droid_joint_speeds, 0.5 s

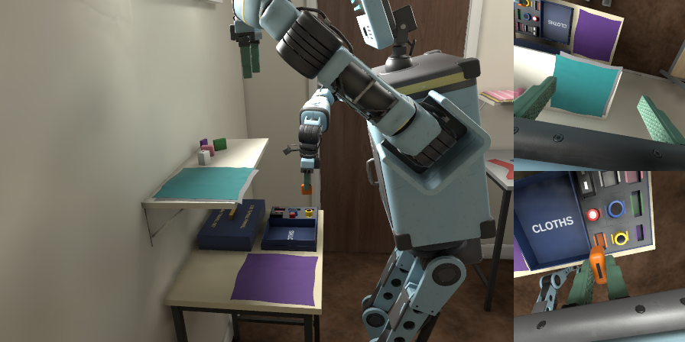R joints 108 60 -124 136 -114 67 80, 309 -258 174, 8 0 -100, 0 -100 0, 17. L joints 144 20 -89 72 -55 115 -120, 417 116 656, 0 0 -100, 0 100 0, 110. Torso joints 499. Base. Camera 230 1091 751, 18 -92 -35, -98 -17 -8

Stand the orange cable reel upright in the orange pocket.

[-0.48, -0.12, 0.04, -0.26, -0.39, -0.17, 0.08, 0.87, 0.00, 0.00, 0.00, 0.00, 0.00, 0.00, 0.00, 0.00, 0.000, 0.000, 0.000, 0.000]
